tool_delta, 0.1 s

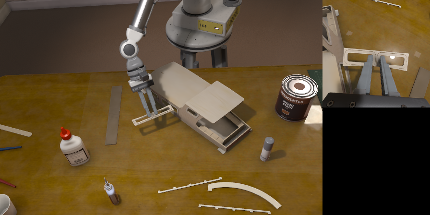R -114 836 719, 24 84 -48, -93 5 -38, 15. Camera 942, -7 75 66, 100 9 0

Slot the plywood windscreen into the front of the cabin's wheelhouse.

R506473476506518493485
